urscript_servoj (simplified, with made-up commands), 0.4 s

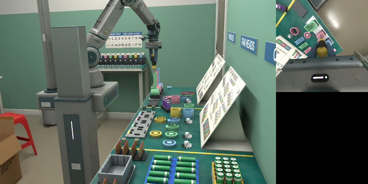R joints 55 31 28 97 -16 57 -166, 488 -292 1056, -1 1 -100, 57 82 0, 31. Torso joints 582. Base. Camera -1285 -549 1285, 95 20 -24, 20 -98 -4
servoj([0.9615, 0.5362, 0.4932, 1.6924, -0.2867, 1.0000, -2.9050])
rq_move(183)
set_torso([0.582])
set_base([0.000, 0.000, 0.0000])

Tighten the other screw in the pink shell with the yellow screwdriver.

servoj([0.9334, 0.5329, 0.4563, 1.6974, -0.2675, 0.9865, -2.7660])
rq_move(254)
set_base([0.000, 0.000, -0.0003])
